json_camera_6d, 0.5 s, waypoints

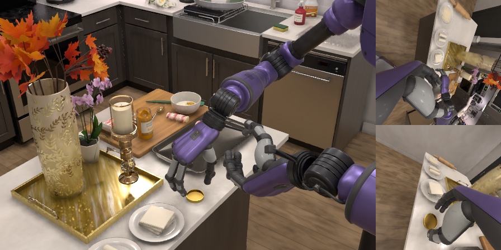R 25 224 1729, 3 85 52, -88 27 -39, 84, tips 26 26 217, 41 137 219, 11 137 219, -17 71 115, -38 69 104. L 152 50 1285, -27 -58 77, 35 -81 -48, 84, tips 26 -27 218, 42 -137 219, 11 -137 219, -17 -71 116, -38 -69 105. Camera 1149, -1 -86 -52
{"right": {"position": [0.025, 0.224, 1.729], "rotation": [0.472, 0.448, -0.759, -0.881, 0.270, -0.388], "gripper": 0.084, "thumb": [0.026, 0.026, 0.217], "index": [0.041, 0.137, 0.219], "middle": [0.011, 0.137, 0.219], "ring": [-0.017, 0.071, 0.115], "little": [-0.038, 0.069, 0.104]}, "left": {"position": [0.152, 0.050, 1.285], "rotation": [-0.896, -0.140, -0.421, 0.350, -0.805, -0.478], "gripper": 0.084, "thumb": [0.026, -0.027, 0.218], "index": [0.042, -0.137, 0.219], "middle": [0.011, -0.137, 0.219], "ring": [-0.017, -0.071, 0.116], "little": [-0.038, -0.069, 0.105]}}

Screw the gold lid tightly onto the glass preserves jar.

{"right": {"position": [0.027, 0.258, 1.745], "rotation": [0.464, 0.449, -0.764, -0.885, 0.256, -0.388], "gripper": 0.084, "thumb": [0.027, 0.026, 0.217], "index": [0.041, 0.137, 0.219], "middle": [0.011, 0.137, 0.219], "ring": [-0.018, 0.071, 0.115], "little": [-0.037, 0.068, 0.104]}, "left": {"position": [0.152, 0.050, 1.285], "rotation": [-0.896, -0.140, -0.421, 0.351, -0.805, -0.479], "gripper": 0.084, "thumb": [0.027, -0.026, 0.218], "index": [0.042, -0.137, 0.219], "middle": [0.011, -0.137, 0.219], "ring": [-0.018, -0.070, 0.116], "little": [-0.037, -0.069, 0.105]}}
